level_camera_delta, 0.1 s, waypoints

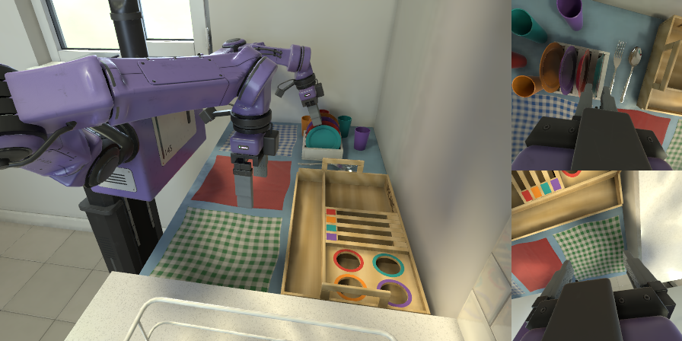R -12 358 510, 0 100 0, -27 0 -96, 94. L 194 441 999, 34 94 -5, -15 0 -99, 19. Base. Camera 1405, -1 54 84, 100 2 0

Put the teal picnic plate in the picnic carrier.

R500500500 L504513498500500500501 B500500500
